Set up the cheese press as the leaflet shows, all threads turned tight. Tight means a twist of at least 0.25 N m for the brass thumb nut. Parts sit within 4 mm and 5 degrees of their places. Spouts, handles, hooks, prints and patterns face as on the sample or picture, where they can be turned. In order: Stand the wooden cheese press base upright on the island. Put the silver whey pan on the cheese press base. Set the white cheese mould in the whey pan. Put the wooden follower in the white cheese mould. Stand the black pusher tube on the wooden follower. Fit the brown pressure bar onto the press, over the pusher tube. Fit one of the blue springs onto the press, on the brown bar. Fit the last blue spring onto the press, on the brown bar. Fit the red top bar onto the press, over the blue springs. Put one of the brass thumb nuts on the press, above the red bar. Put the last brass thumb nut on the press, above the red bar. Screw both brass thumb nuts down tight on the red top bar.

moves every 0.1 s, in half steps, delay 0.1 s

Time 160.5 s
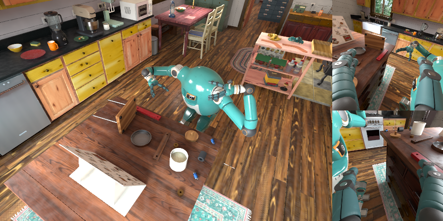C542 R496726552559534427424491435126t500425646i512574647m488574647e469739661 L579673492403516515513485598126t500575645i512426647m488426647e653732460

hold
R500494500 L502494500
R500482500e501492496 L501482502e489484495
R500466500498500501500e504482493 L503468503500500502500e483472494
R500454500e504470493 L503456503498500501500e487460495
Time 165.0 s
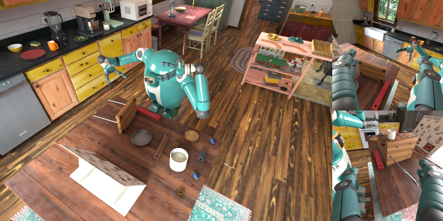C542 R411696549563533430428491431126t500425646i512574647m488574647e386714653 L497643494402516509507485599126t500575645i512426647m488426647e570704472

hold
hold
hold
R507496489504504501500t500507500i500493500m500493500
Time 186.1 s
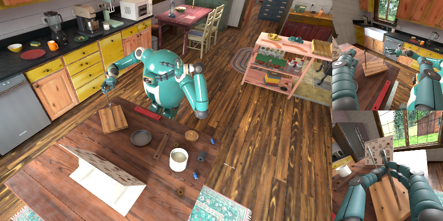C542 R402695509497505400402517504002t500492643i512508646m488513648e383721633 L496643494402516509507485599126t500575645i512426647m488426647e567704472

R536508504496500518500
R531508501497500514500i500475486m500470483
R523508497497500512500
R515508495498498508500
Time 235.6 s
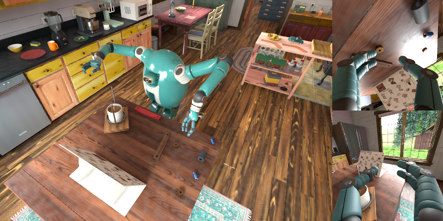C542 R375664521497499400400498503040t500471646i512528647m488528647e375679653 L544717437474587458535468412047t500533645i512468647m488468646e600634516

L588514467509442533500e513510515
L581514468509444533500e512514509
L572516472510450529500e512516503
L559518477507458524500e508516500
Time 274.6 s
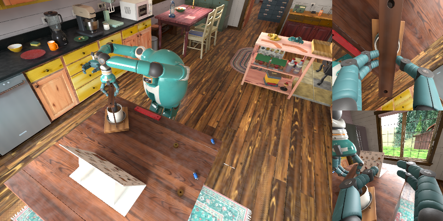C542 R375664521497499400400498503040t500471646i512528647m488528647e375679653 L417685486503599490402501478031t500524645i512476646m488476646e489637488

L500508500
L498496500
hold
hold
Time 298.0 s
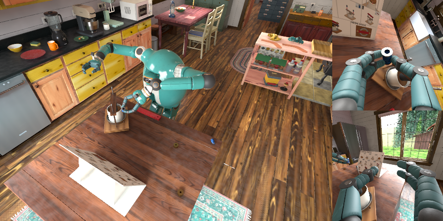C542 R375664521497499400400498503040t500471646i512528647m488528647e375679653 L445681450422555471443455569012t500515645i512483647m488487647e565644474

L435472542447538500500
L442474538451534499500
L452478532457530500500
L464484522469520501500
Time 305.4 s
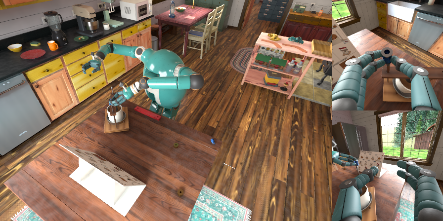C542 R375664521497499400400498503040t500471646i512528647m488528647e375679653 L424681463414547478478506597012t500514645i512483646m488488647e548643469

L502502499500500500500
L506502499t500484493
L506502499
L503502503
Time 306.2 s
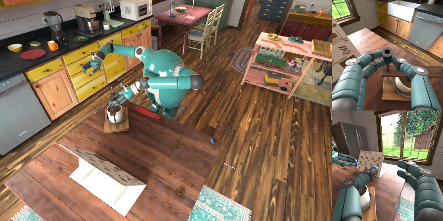C542 R375664521497499400400498503040t500471646i512528647m488528647e375679653 L425681464415547478478505597012t500515645i512483646m488488647e549643469

L495500503
L494500501
L492500498
L495502497
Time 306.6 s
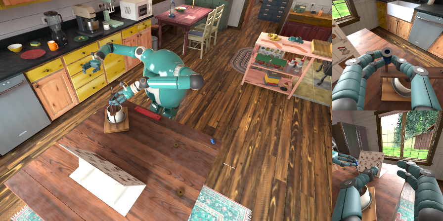C542 R375664521497499400400498503040t500471646i512528647m488528647e375679653 L424681464415547478478505597012t500515645i512483646m488488647e548643469

L497502495
L501502494
L503502495i500515494
L505502497t500482492i500516493m500514493
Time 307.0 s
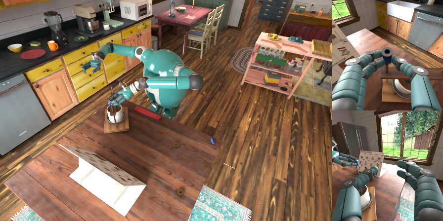C542 R375664521497499400400498503040t500471646i512528647m488528647e375679653 L424681464415547478478505597012t500515645i512483646m488488647e548643469

Lt500480491i500518493m500516493
Lt500478489i500520492m500518492
L500502502t500477488i500521491m500519491
hold
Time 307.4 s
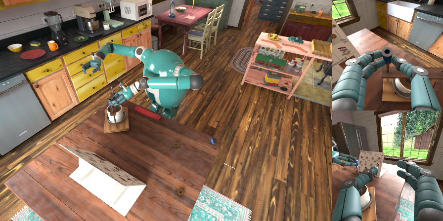C542 R375664521497499400400498503040t500471646i512528647m488528647e375679653 L424681463415547478478505597012t500515645i512483646m488488647e548643469

hold
L500502500
hold
L500504500
L500508500
L500514500
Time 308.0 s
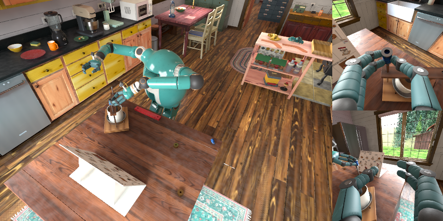C542 R375664521497499400400498503040t500471646i512528647m488528647e375679653 L424681464414547478478505597012t500514645i512483646m488488647e548643469

L500518500
L500498500
hold
hold
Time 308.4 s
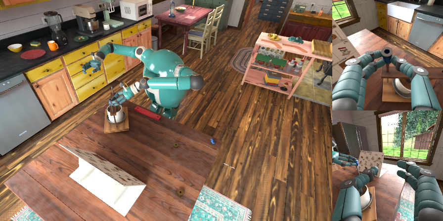C542 R375664521497499400400498503040t500471646i512528647m488528647e375679653 L424681464414547478478505597012t500514645i512483646m488487647e548643469

hold
hold
hold
L497500497t500483493i500517493m500515493
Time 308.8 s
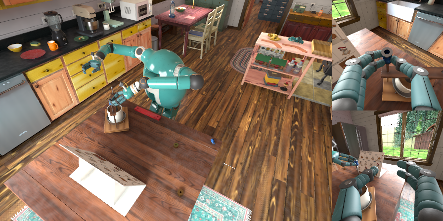C542 R375664521497499400400498503040t500471646i512528647m488528647e375679653 L424681464415547478478505597012t500514645i512483646m488487647e548643469

L496500493t500485494i500516494m500514494
L499502494
L505502497
L506502499
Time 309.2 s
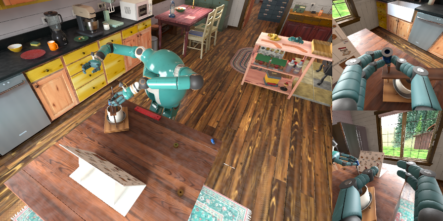C542 R375664521497499400400498503040t500471646i512528647m488528647e375679653 L424681463415547478478505597012t500515645i512483646m488488647e548643469

L506502501
L505500503
L505500505
L503500507
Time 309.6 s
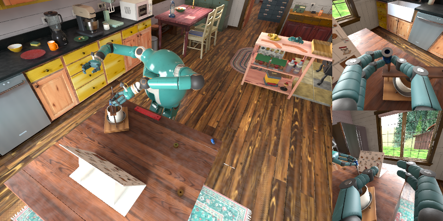C542 R375664521497499400400498503040t500471646i512528647m488528647e375679653 L425681463415547478478505597012t500515645i512483646m488488647e549643469

L499500506
L497500505
L497500505
L495500503
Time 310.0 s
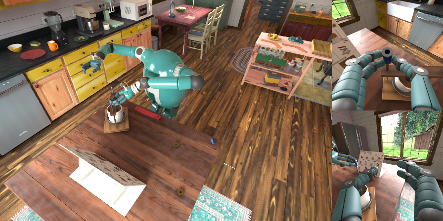C542 R375664521497499400400498503040t500471646i512528647m488528647e375679653 L425681464415547478478505597012t500515645i512483646m488488647e549643469

L493500503
L494500501
L494502499
L495502497
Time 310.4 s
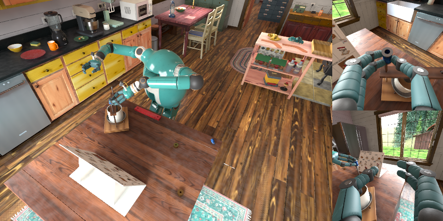C542 R375664521497499400400498503040t500471646i512528647m488528647e375679653 L424681465415547478478505597012t500515645i512483646m488488647e548643469

L495502495
L498502491t500484493i500515494
L500502492
L503502495t500481491i500517493m500515493
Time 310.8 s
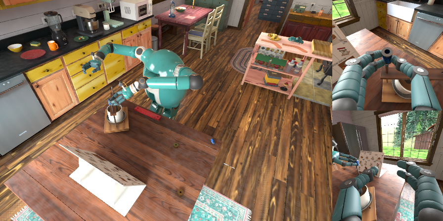C542 R375664521497499400400498503040t500471646i512528647m488528647e375679653 L423681464415547478478505597012t500515645i512483646m488488647e547643469

L505502497t500479490i500519492m500517492
L506502501t500477488i500521491m500519491
hold
L501502502
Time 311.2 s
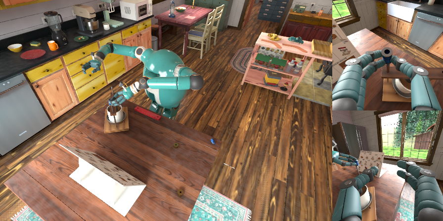C542 R375664521497499400400498503040t500471646i512528647m488528647e375679653 L424681463415547478478505597012t500514645i512483646m488488647e548644469

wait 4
L500504500
L500506500
L500512500500502500500
L500516500
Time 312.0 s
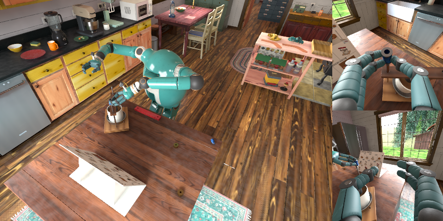C542 R375664521497499400400498503040t500471646i512528647m488528647e375679653 L424681464414547478478505597012t500514645i512483646m488488647e549644469

L500500500
L500498500
hold
hold
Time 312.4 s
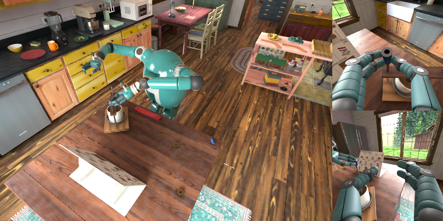C542 R375664521497499400400498503040t500471646i512528647m488528647e375679653 L424681464414547479479505598012t500514645i512483646m488488647e549644469

hold
L498500500
Lt500481491i500519492m500517492
L496500501t500485494i500516494m500514494
L494500501500498502500
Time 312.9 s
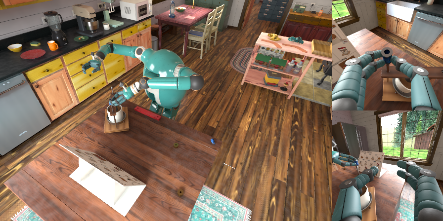C542 R375664521497499400400498503040t500471646i512528647m488528647e375679653 L424681464414547479479505598012t500514645i512483646m488487647e549644469

L496502499
L500502498
L501502496t500483492m500515493
L501502496t500484493m500514494
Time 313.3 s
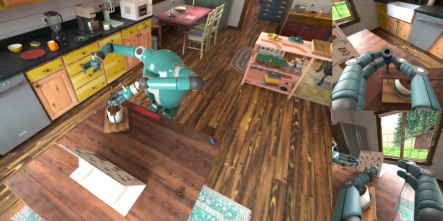C542 R375664521497499400400498503040t500471646i512528647m488528647e375679653 L424681464414546478478505597012t500515645i512483646m488488647e548644469

L503502497
Lt500483493
L502502499t500480491i500518492m500516492
L504502501t500478489i500520491m500518491
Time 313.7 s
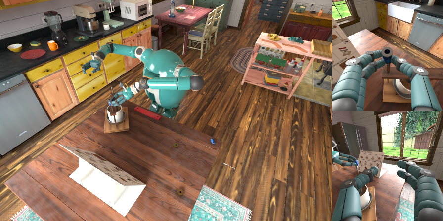C542 R375664521497499400400498503040t500471646i512528647m488528647e375679653 L424681463414546478478505597012t500515645i512483646m488488647e549644469

Lt500477489i500521491m500519491
L501500502
L501500502
L501500504
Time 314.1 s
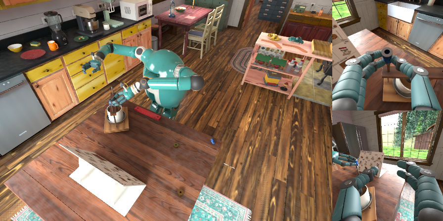C542 R375664521497499400400498503040t500471646i512528647m488528647e375679653 L425681463414546478478505597012t500515645i512483646m488488647e549644469

L499500504t500483492i500517493m500515493
Lt500484493i500515494m500514494
L497500503
hold
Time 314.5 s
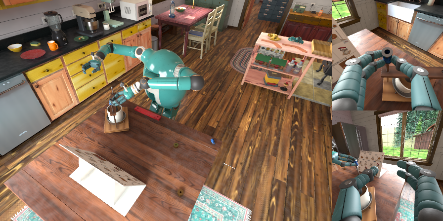C542 R375664521497499400400498503040t500471646i512528647m488528647e375679653 L425681464414546478478505597012t500515645i512483646m488488647e549644469

L498500501
L496502501
hold
L496502499
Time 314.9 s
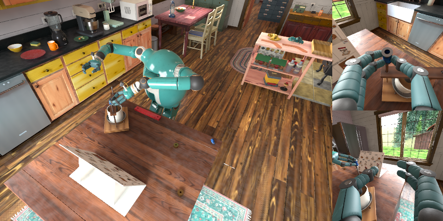C542 R375664521497499400400498503040t500471646i512528647m488528647e375679653 L424681464414546478478505597012t500515645i512483646m488488647e549644469

L497502497t500482492i500517493m500516493
Lt500479490i500519492m500518492
L499502496t500477489i500521491m500519491
L501502496
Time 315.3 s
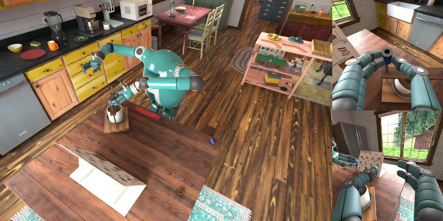C542 R375664521497499400400498503040t500471646i512528647m488528647e375679653 L424681464414546478478505597012t500515645i512483646m488488647e548644469

hold
L503502497
hold
hold
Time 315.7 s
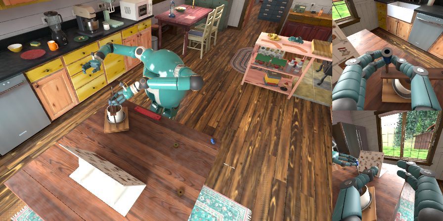C542 R375664521497499400400498503040t500471646i512528647m488528647e375679653 L424681464414546478478505597012t500515645i512483646m488488647e548644469

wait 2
L500504500
L500506500
L500512498
L500516498500500498500
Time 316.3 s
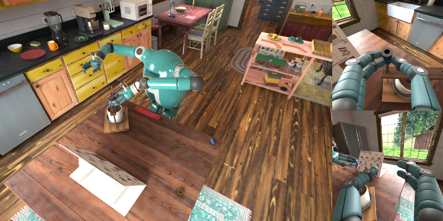C542 R375664521497499400400498503040t500471646i512528647m488528647e375679653 L424681464414546478478505597012t500515645i512483646m488488647e549645469

L500500500500500500500
L500498498500500498500
hold
hold
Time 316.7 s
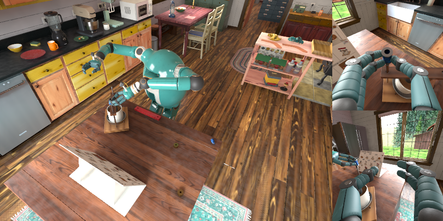C542 R375664521497499400400498503040t500471646i512528647m488528647e375679653 L424681464414546478478505597012t500515645i512483646m488488647e549645468

hold
hold
L498496500499500494500t500480490i500519492m500518491
L498494500501500486500t500485493i500515494m500514494
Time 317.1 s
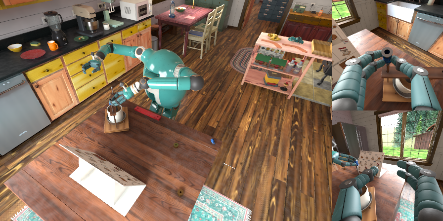C542 R375664521497499400400498503040t500471646i512528647m488528647e375679653 L424681463414547478478506597012t500515645i512483646m488488647e549644469

L500494500502500484500
L501496502499500485500
Lt500484493
L500500500
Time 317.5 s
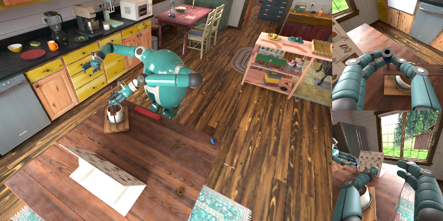C542 R375664521497499400400498503040t500471646i512528647m488528647e375679653 L425680464420556478479508597012t500515645i512483646m488488647e546640470

hold
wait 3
L500498500
L500496500
hold
